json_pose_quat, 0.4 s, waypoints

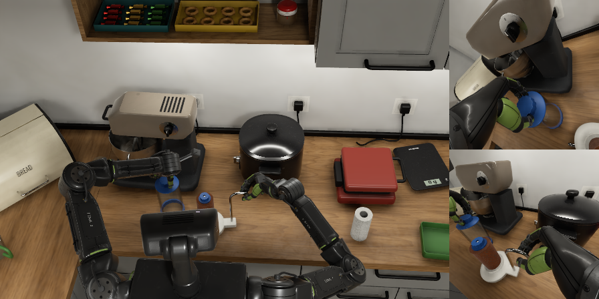R 520 -111 173, -8 64 -76, 99 13 0, 10, tips 15 34 124, 23 60 126, 6 59 125, -10 40 66, -21 39 60. L 563 166 185, 0 0 -100, -81 -58 0, 41, tips 15 -18 124, 24 -74 125, 6 -75 125, -10 -43 56, -22 -41 51. Camera -603 -194 1637, 67 9 -74, 8 -100 -4
{"right": {"position": [0.520, -0.111, 0.173], "rotation": [0.258, -0.618, -0.707, -0.227], "gripper": 0.010, "thumb": [0.015, 0.034, 0.124], "index": [0.023, 0.060, 0.126], "middle": [0.006, 0.059, 0.125], "ring": [-0.010, 0.040, 0.066], "little": [-0.021, 0.039, 0.060]}, "left": {"position": [0.563, 0.166, 0.185], "rotation": [0.001, -0.889, 0.458, 0.002], "gripper": 0.041, "thumb": [0.015, -0.018, 0.124], "index": [0.024, -0.074, 0.125], "middle": [0.006, -0.075, 0.125], "ring": [-0.010, -0.043, 0.056], "little": [-0.022, -0.041, 0.051]}}

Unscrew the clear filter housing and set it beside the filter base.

{"right": {"index": [0.023, 0.060, 0.125], "middle": [0.006, 0.058, 0.125]}, "left": {"rotation": [0.000, -0.889, 0.458, 0.003], "gripper": 0.054, "thumb": [0.015, -0.013, 0.124], "index": [0.024, -0.081, 0.125], "middle": [0.006, -0.081, 0.125], "ring": [-0.010, -0.040, 0.060], "little": [-0.022, -0.041, 0.054]}}
